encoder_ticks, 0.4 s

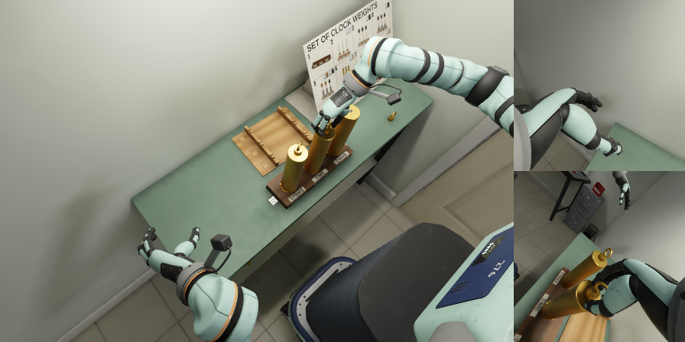R joints 58 47 -40 101 111 -88 3, 480 -98 246, 0 -1 -100, 22 98 -1, 27, tips 13 19 104, 21 59 105, 6 59 105. L joints 9 59 9 135 59 -93 134, 469 350 322, 63 -44 -64, -58 -82 0, 66, tips 13 0 105, 20 -79 106, 5 -79 105. Torso joints 282. Base. Camera 265 337 866, 34 -31 -89, -65 -76 2
2707,2583,1597,3198,3307,1052,2080,27,13,19,104,21,59,105,6,59,105,2145,2719,2153,3583,2720,994,3577,66,13,0,105,20,-79,106,5,-79,105,282,0,0,2048

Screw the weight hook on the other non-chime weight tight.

2828,2476,1537,2925,3698,703,1639,15,13,26,104,20,55,105,6,52,105,2143,2719,2154,3584,2720,994,3576,66,12,0,105,20,-79,106,5,-79,105,282,0,0,2048
